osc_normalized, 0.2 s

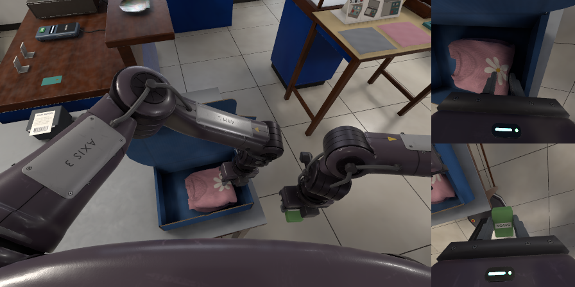R 281 -223 127, 0 0 -100, 4 -100 0, 42. L 394 -50 47, 1 25 -97, 23 -94 -24, 28. Base. Head 0 57. Camera 125 -3 715, 54 0 -84, 0 -100 0

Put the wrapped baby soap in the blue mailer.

[0.000, 0.000, 0.000, 0.000, 0.000, 0.000, 0.31, -0.002, -0.018, 0.098, -0.013, -0.012, -0.001, 0.49, 0.000, 0.000, 0.000, 0.000, 0.000]
